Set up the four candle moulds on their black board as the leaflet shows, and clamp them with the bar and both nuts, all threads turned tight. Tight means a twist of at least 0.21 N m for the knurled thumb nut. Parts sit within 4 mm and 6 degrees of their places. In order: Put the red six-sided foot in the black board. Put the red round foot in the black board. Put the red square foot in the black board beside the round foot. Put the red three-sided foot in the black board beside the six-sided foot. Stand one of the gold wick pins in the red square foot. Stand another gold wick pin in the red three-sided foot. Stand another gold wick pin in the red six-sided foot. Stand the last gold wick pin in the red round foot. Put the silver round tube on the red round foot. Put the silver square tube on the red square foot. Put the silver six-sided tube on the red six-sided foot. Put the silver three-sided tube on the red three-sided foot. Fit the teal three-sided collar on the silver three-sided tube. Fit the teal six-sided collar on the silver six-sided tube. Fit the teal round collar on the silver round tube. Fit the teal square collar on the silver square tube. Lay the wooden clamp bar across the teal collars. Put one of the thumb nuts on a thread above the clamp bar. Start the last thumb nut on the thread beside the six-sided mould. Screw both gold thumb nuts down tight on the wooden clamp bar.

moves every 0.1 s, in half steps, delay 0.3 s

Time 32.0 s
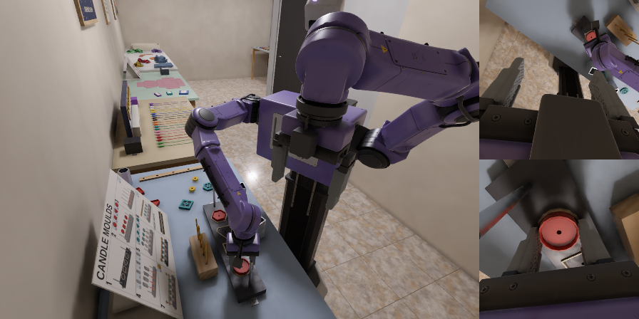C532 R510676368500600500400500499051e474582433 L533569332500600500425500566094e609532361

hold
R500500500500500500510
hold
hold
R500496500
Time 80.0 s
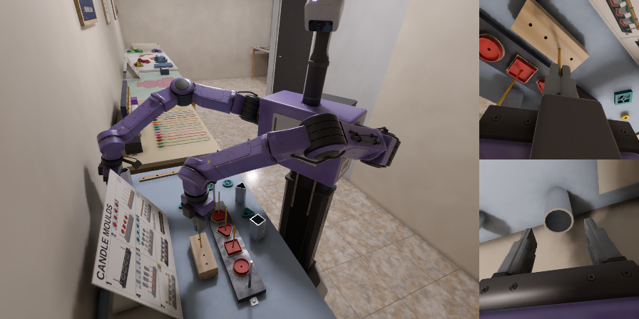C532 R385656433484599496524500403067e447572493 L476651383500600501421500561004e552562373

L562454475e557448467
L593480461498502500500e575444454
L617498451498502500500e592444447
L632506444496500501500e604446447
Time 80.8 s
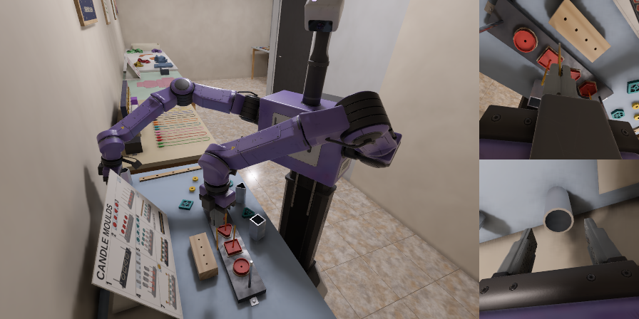C532 R385656433484599496524500403067e447572493 L493638375498600499421500561003e569547365

hold
hold
hold
hold
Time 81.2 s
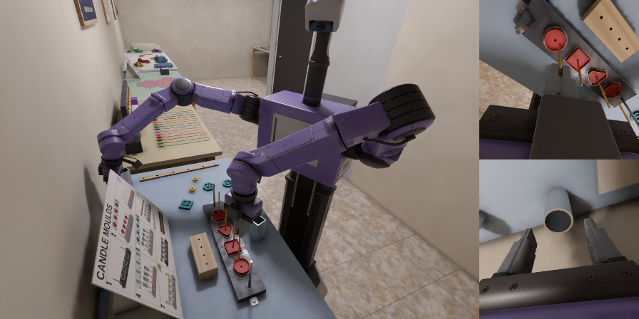C532 R385656433484599496524500403067e447572493 L510639369498600497421500561003e583542359

hold
hold
L502514500
L502526500502502500500
L502534500
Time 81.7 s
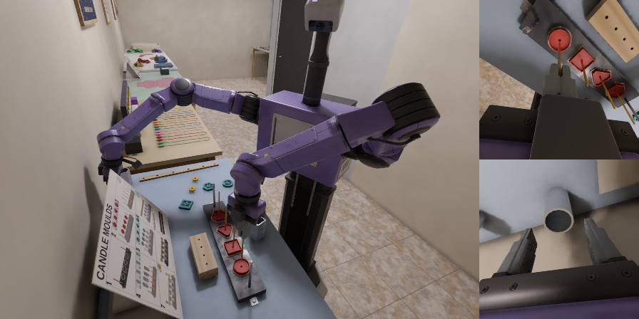C532 R385656433484599496524500403067e447572493 L511640368498600497421500561003e583542359

L500532500
L500526500
L500522500
L500526500
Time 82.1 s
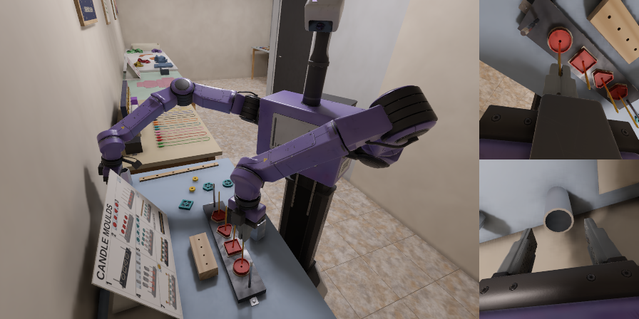C532 R385656433484599496524500403067e447572493 L511644368498600498421500562003e581543358

L500530500
L500532500e490516492
L500528500
L502520500
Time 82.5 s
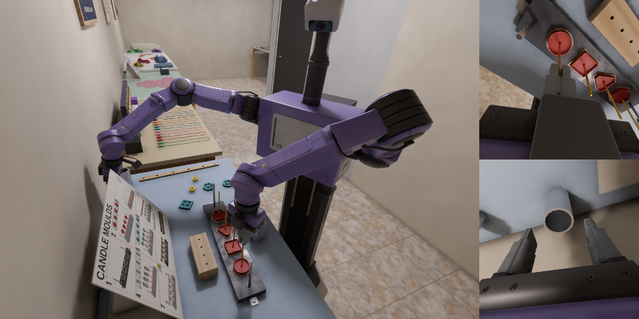C532 R385656433484599496524500403067e447572493 L511648368498600498421500562003e579545358

hold
hold
hold
hold
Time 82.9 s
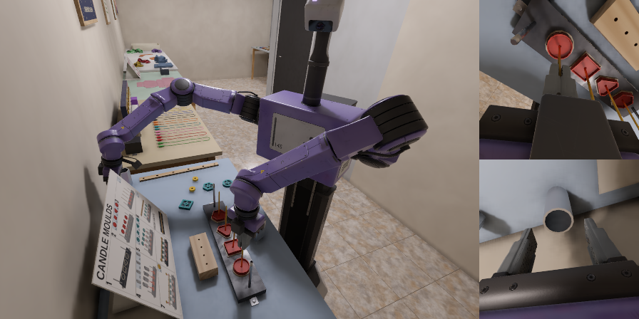C532 R385656433484599496524500403067e447572493 L511651368498600498421500562003e578547357

R500512500 L500500500500500500518
R500522500 L500498500
R500536500
R500542500
R500542500
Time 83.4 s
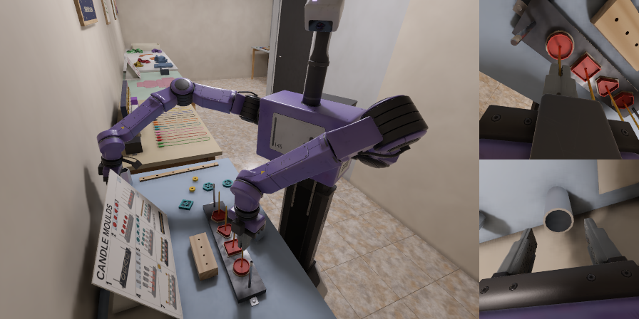C532 R385657433484599496524500403067e447573493 L511652368498600498421500562012e578547357

R500534500
R500522500500500502500
hold
hold
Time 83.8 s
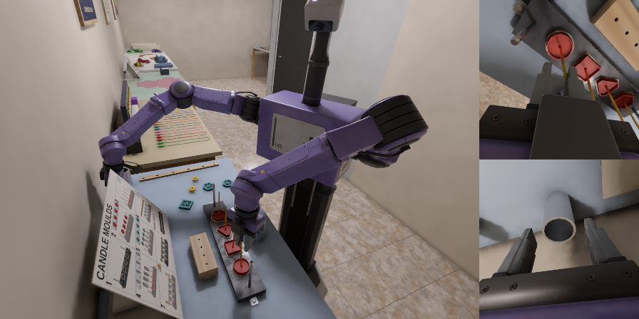C532 R385663433484599496524500403067e447575491 L511651368498600498421500562021e578547357

hold
hold
R500500500500500500473
hold
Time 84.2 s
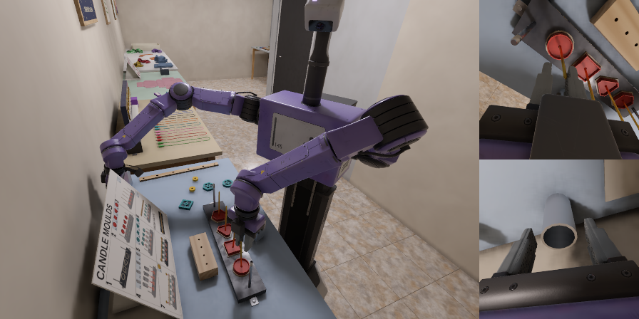C532 R385665433483599496524500403067e447576491 L511651368498600498421500562021e578547357

hold
hold
hold
R500498500500500500493
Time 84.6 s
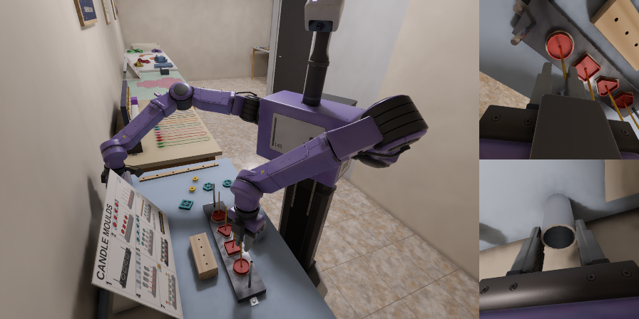C532 R385665433483599496524500403044e447576490 L511651368498600498421500562021e578547357

R500498500500500500504
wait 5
R502480502 L500478500
R504460501 L504458499500498500500
R519442505 L515442491500496500500
R540434509 L531440480500494500500
R574440515 L559454457502488500500e572476485
R603448518 L584470436502482500500e591484476
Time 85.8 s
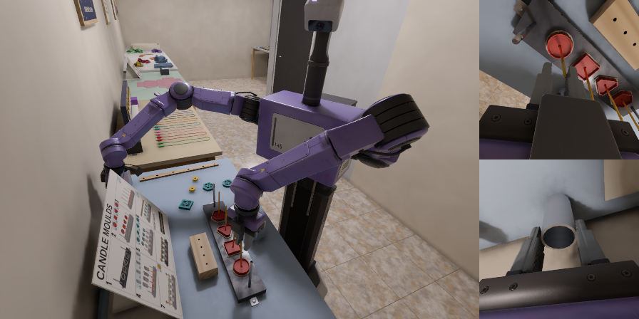C532 R385663433483598496524500403044e447575491 L511649368498600498421500562021e579546357

R626456522500498498500 L606484420502478498500e608492470
R638462524 L618492412502476498500
R645464527500496498500 L624494409502474498500
R645466527 L624494409502474498500e623506486
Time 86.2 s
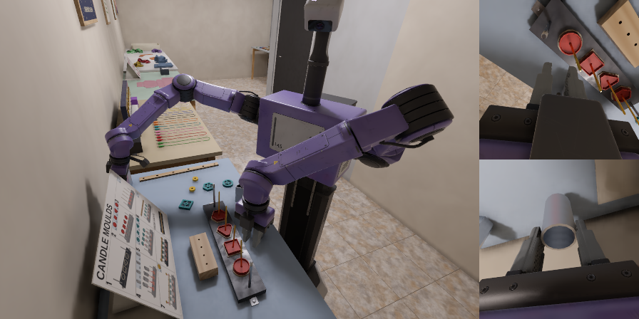C532 R394654435483598496524500403044e449569500 L518641363498600498418499557021e589541356

R646466519 L624494409502474498500
R641466505502498500500 L620496411502474498500
R636464478502496500500 L602498425502478498500
R628464453 L581498441502484498500e573518501
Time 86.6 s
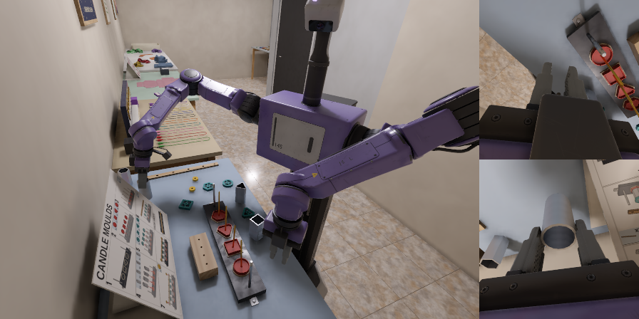C532 R415648438483598495525500403044e453568515 L536640348499600499411499546021e608541352

R619466430 L550500463
R615468416500498498500 L527500479500494498500
R614468408500496498500
R615466406
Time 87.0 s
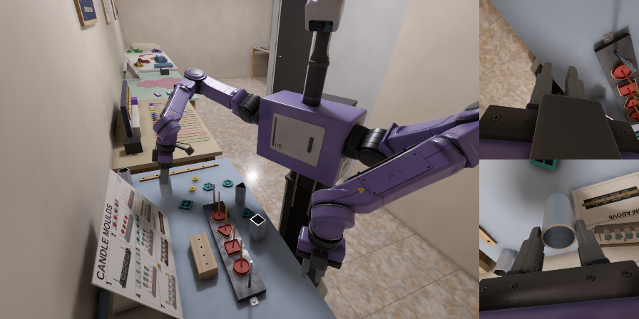C532 R436642436483598495527500404044e455567519 L552639336499600500406499535021e624543352

R615466404500496498500
R617466404
R616466402500496498500
R616466402
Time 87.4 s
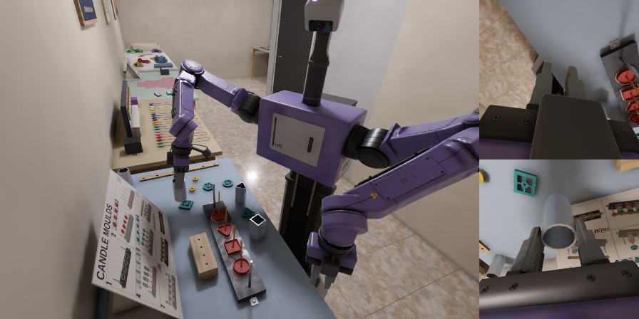C532 R453637423483598496528501404044e454556505 L555639334500600500405500532021e627544352

R617466404498496498500
R617466404
R619468403500496498500 L500500500
R619470403500496498500
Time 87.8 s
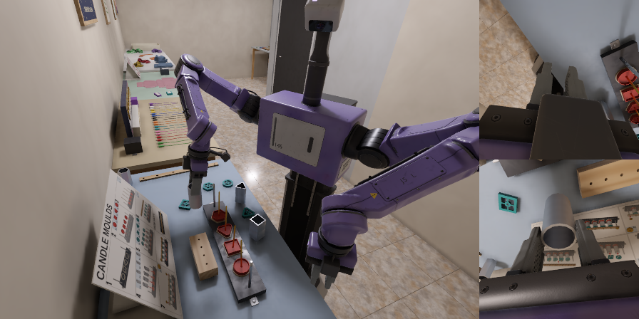C532 R470632408483598496529501404044e457549486 L556639334500600500405500532021e627544352

R617474404
R613478407
R598484422498496498500
R577488440
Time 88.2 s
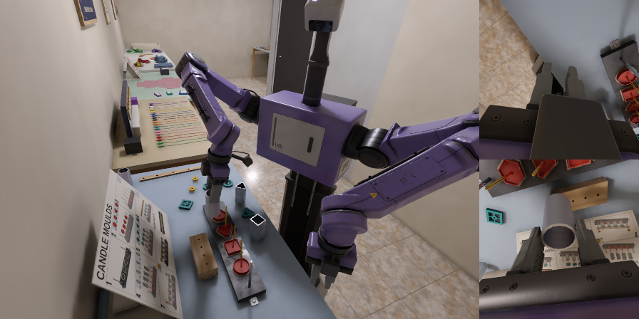C532 R487627394483598495531501405044e464545468 L556639334500600500405500532021e627544352

R548494463
hold
R511500492500500498500
hold
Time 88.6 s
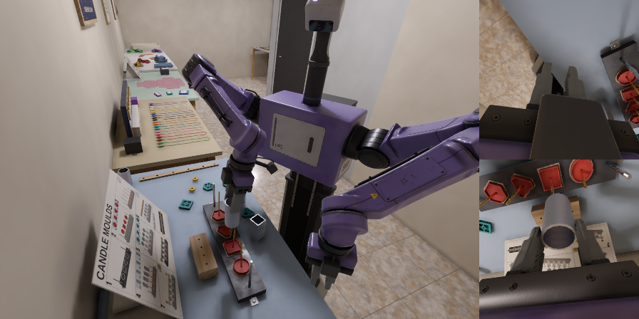C532 R502624381483598495532501405044e472545454 L556639333500600500405500532021e627544352

hold
hold
R507498482
R512500465
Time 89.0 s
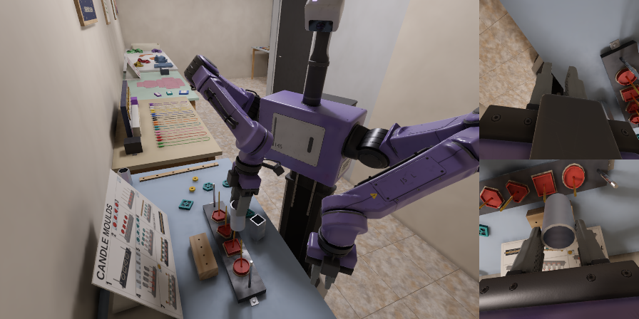C532 R505624378484599494533500405044e474545451 L555639333500600500405500532021e627544352

R519502448
R522510441
R518528452
R513552469
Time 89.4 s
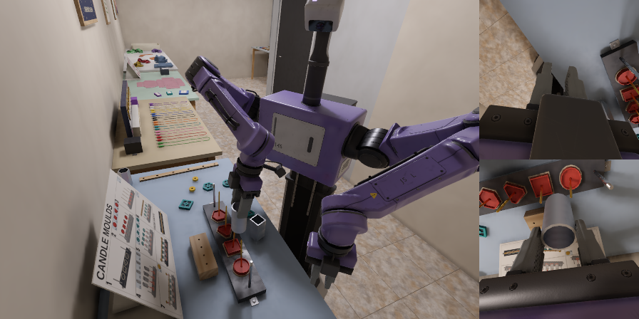C532 R506624375484599495533500405044e475546449 L555639334500600500405500532021e627544352

R505582485
R503608493
R501622496
R502624498
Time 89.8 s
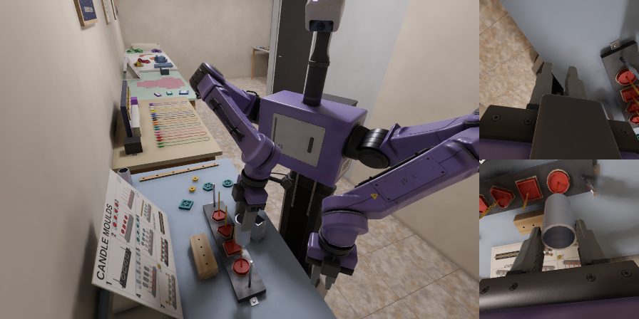C532 R509628368484599495532501405044e479549442 L556639333500600500405500532021e627544352

R502604498
R502580500
R500548502
hold
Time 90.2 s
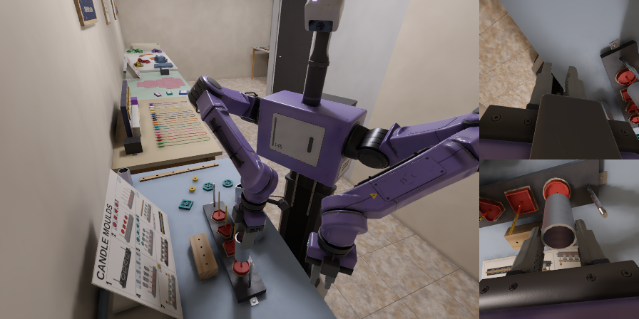C532 R509647367484599495532500405044e479558437 L556639333500600500405500532021e627544352

hold
hold
hold
hold
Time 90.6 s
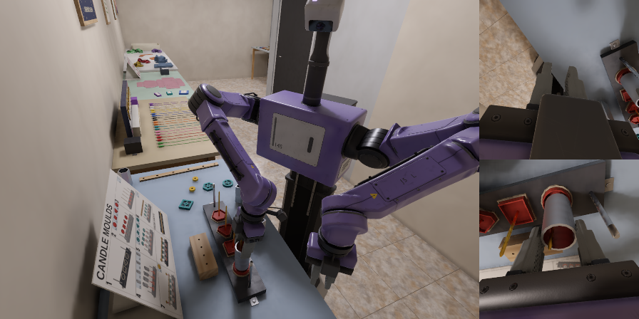C532 R509655367484599495533500405044e479563434 L556639333500600500405500532021e627544352

R498502500500498500500
R498504500
R498510502
R498512502
R500514502
R500514500
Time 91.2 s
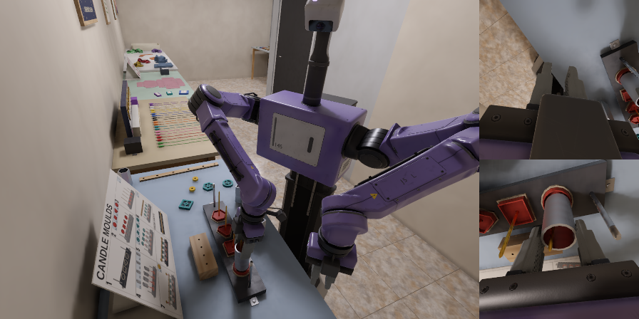C532 R509656367484599494533500406044e479564434 L556639333500600500405500532021e627544352

R500514500
hold
hold
hold
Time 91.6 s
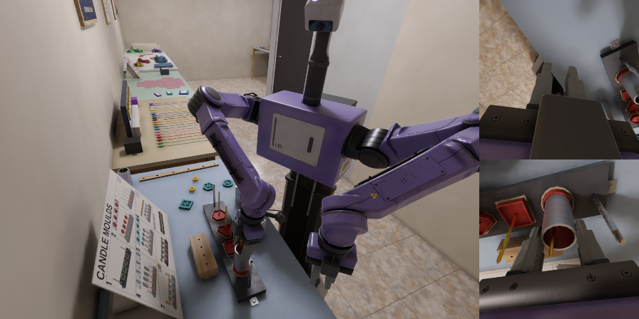C532 R509658367484599494533500406044e478565434 L556639333500600500405500532021e627544352

R500500500500500500510
R500500500500500500509
hold
R500496500
R500478502
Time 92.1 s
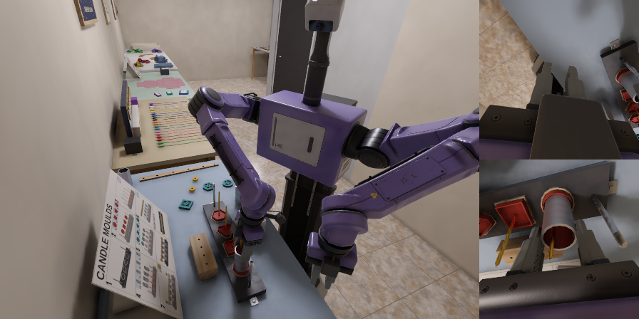C532 R509658367484599494533500406054e479565433 L556639333500600500405500532021e627544352

R500456502
R495428505500502500500
R488414510 L499500504500502500503
R472422523500506500500 L491504520500504500500
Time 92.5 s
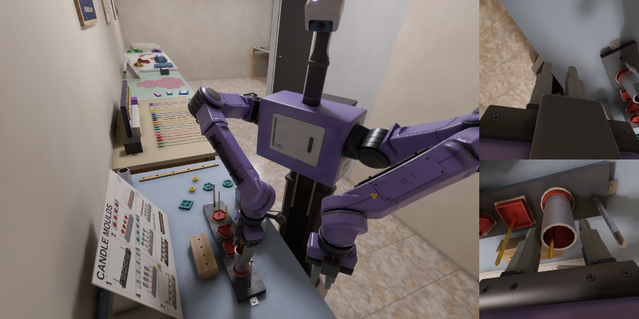C532 R509658367484599494533500406053e479565434 L556639333500600500405500532021e627544352

R454444539502508498503e470458550 L481510542500508500509
R429470557502514498500 L468518573500514500500
R408488573502518498500 L455524600500520500506
R394498586501520496500 L448528619500526500500e429480503
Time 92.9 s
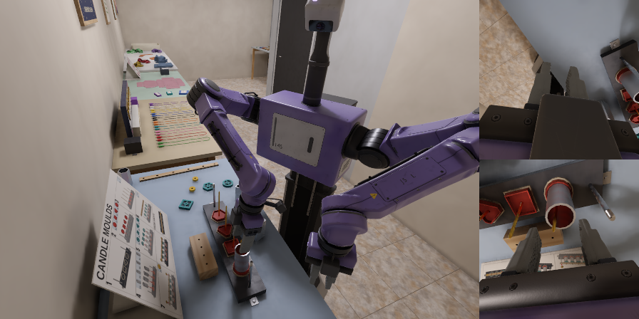C532 R508646369484598494532500405053e477558438 L555639334500600500406500533024e627544352

R387504593501522496500 L444530630500528500507e417482503
R385506596501522496500 L443532636500528500500e406486507
R385508596501522496500 L444534638500528500506e395488513
R385508596501522496503 L442534639502528502500e388490520
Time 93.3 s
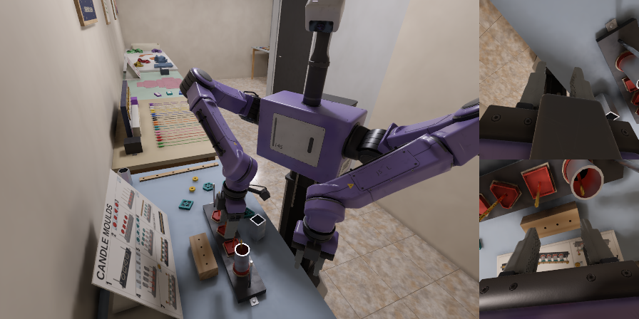C532 R495643378485599496524500403056e469554449 L550643347500600500409500541036e619541353

R383508596501522496500 L442534639502528502506e381494527
R383508596501522496500 L442534639502528502500e378500534
R383508596502522498500 L442534639502528502506e377506540
R383508596502522498500 L443534636502528502500e379512548
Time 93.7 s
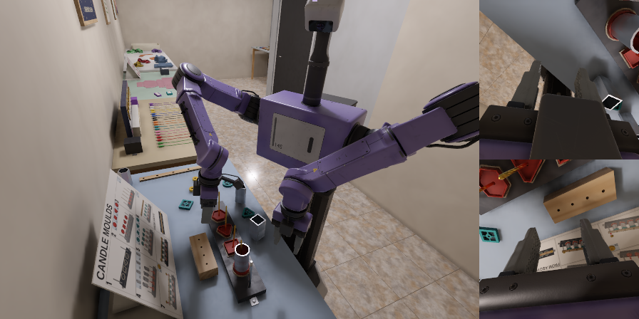C532 R477644393487599498513499401059e459553466 L541648368501600499416501555049e603539354

R383508596501522496500 L444532630502526502500e386516553
R383508596501522496503 L453526610502522502500e405518550
R381508597501524496500 L463520586500516502500e430516539
R381508597502524498500 L477512555500510502500e458512526
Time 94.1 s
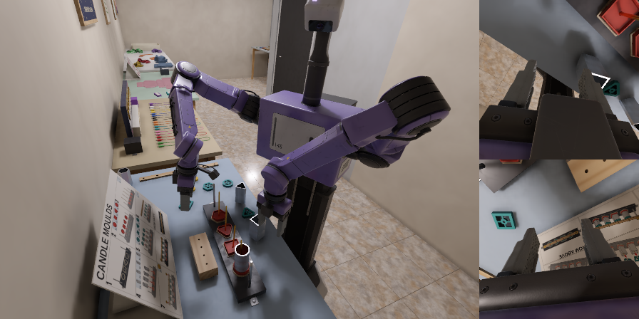C532 R459645408489599499501499400059e453555484 L532653389500600500425501566061e584539361

R383508594502522498500 L489506528500506502503e478508512
R383508594502522498500 Le493504505
R383510594501522496500
R381514597501522496500
